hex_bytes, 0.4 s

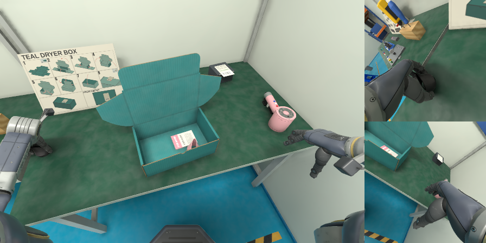R 357 442 227, 0 100 0, -26 0 97, 94, tips 15 -8 124, 21 101 126, 4 101 125, -13 102 121, -28 101 104. L -604 612 351, 0 100 0, 97 0 -25, 52, tips 16 -14 125, 21 -80 125, 4 -82 125, -12 -75 121, -27 -77 109. Base. Head 0 50. Camera 634, 0 77 64, 100 0 0

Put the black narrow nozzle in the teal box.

80080080080080080004B80080080080080080080080080080080080080080080080180357A8008008009B380080080080080080080080080080080E801800800800800800800800800
